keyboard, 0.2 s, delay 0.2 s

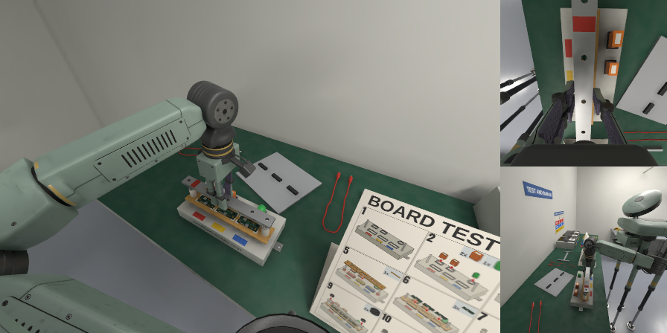R -68 394 334, -1 100 0, 51 0 86, 30. Base. Head 23 41. Camera 534, 0 66 75, 100 0 0

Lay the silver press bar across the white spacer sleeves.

> f1 w3 x29
